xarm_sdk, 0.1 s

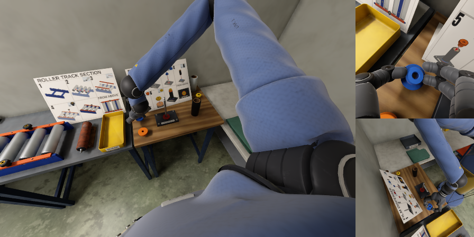R 712 -39 54, 60 8 -80, 34 -93 16, 29, tips 0 -26 158, 15 24 159, -15 27 160. Camera 127 -39 624, 59 -29 -76, -44 -90 0
arm.set_servo_cartesian([711.5, -39.0, 54.2, 168.8, -35.7, 26.7])
arm.set_gripper_position(162)
arm.move_thumb(0.0, -26.3, 157.8)
arm.move_index(15.2, 23.7, 159.4)
arm.move_middle(-15.2, 26.5, 160.1)

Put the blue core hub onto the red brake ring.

arm.set_servo_cartesian([685.5, -59.8, 83.9, 168.5, -35.3, 19.4])
arm.set_gripper_position(75)
arm.move_thumb(0.0, -23.4, 157.8)
arm.move_index(15.2, 23.6, 159.4)
arm.move_middle(-15.2, 22.5, 159.1)
